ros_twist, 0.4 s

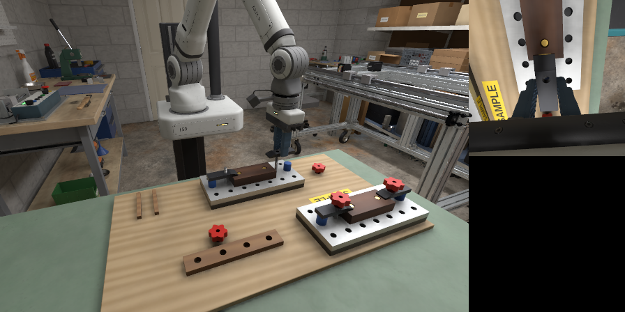R 524 187 113, 0 0 -100, -100 -5 0, 25. Base. Camera 1048 -112 404, -84 26 -47, 30 95 -1

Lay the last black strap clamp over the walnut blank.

twist: {linear: {x: -0.003, y: 0.002, z: -0.022}, angular: {x: 0.00, y: 0.00, z: 0.00}}
gripper: {position: 0.000}
cmd_vel: {linear: {x: 0.000, y: 0.000}, angular: {z: 0.000}}
